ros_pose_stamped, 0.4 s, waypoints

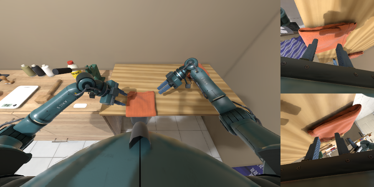R 498 -121 865, -20 70 -68, -96 1 29, 38. L 424 90 870, 21 -57 -79, 92 -15 35, 48. Base. Head 0 49. Camera 108 0 1278, 66 0 -75, 0 -100 0
right_pose: {position: {x: 0.4979, y: -0.1210, z: 0.8654}, orientation: {x: -0.603, y: 0.690, z: 0.360, w: 0.171}}
right_gripper: {position: 0.0381}
left_pose: {position: {x: 0.4236, y: 0.0904, z: 0.8702}, orientation: {x: 0.751, y: 0.577, z: -0.094, w: 0.306}}
left_gripper: {position: 0.0475}
base: {forward: 0.0000, left: 0.0000, turn_left: 0.000}
head: {pan: -0.002, tilt: 0.850}

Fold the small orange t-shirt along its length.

right_pose: {position: {x: 0.4576, y: -0.1217, z: 0.8685}, orientation: {x: -0.647, y: 0.659, z: 0.281, w: 0.260}}
right_gripper: {position: 0.0421}
left_pose: {position: {x: 0.4035, y: 0.0951, z: 0.8683}, orientation: {x: 0.734, y: 0.571, z: -0.095, w: 0.355}}
base: {forward: 0.0002, left: 0.0000, turn_left: 0.000}
